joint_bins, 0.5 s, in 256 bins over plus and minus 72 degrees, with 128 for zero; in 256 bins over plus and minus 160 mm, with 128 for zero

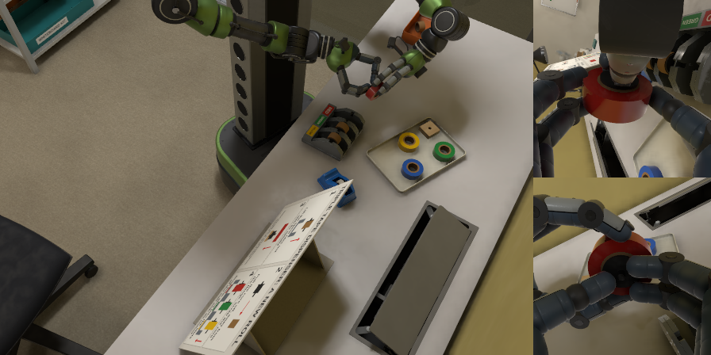R joints -63 -32 94 41 33 75, 347 -34 147, 97 7 -25, 1 -97 -24, 9, tips 0 -14 129, 12 12 130, -12 12 130. L joints -9 -11 94 38 -88 -75, 361 -27 144, 1 -97 -24, -26 23 -94, 41, tips 0 28 144, 12 -36 147, -12 -24 146. Torso joints 726. Base. Camera 888 -790 1127, -42 33 -85, 61 79 0

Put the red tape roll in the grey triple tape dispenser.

132 129 127 120 126 134 20 128 128 128 128 129 128 128 128 128 128 128 128 128 128 128 52 128 129 129 128 128 128 128 128 127 128 128 128 128
